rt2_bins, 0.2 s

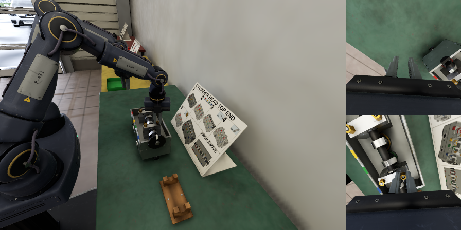R 529 -66 171, 0 0 -100, 91 -40 0, 12. L 472 280 207, 0 0 -100, 49 -87 0, 23. Base. Camera 297 -611 629, 41 71 -58, 88 -46 5

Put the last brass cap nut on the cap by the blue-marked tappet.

0 128 128 128 128 128 72 255 128 128 128 128 128 128 201 128 128 128
